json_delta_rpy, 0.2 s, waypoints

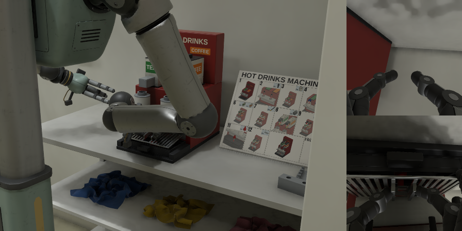R 431 11 71, 73 16 -67, -24 97 -3, 31, tips 0 -26 144, 23 82 143, 0 23 146, -23 82 144. L 521 323 144, 78 -36 -51, 35 93 -12, 20, tips 0 20 145, 23 -99 132, 0 -18 147, -23 -103 129. Base. Camera -630 -861 576, 77 56 -30, 59 -81 2

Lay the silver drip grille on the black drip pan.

{"right": {"position": {"x": 8.0, "y": 0.9, "z": -1.0}, "rotation": {"roll": 1.0, "pitch": 1.1, "yaw": 0.5}, "grip": 0.13, "thumb": {"thumb_x": 0.0, "thumb_y": 34.7, "thumb_z": -16.8}, "index": {"index_x": 0.0, "index_y": -3.7, "index_z": 1.7}, "middle": {"middle_x": 0.0, "middle_y": -47.0, "middle_z": -28.9}, "ring": {"ring_x": 0.0, "ring_y": -0.4, "ring_z": 0.2}}, "left": {"position": {"x": 0.1, "y": -0.4, "z": 0.0}, "grip": 0.15, "thumb": {"thumb_x": 0.0, "thumb_y": -0.8, "thumb_z": -0.5}, "index": {"index_x": 0.0, "index_y": -4.8, "index_z": -4.7}, "middle": {"middle_x": 0.0, "middle_y": 0.5, "middle_z": -0.8}, "ring": {"ring_x": 0.0, "ring_y": -0.1, "ring_z": -0.1}}, "base": {"forward": -0.1, "left": 0.1, "turn_left": 0.0}}
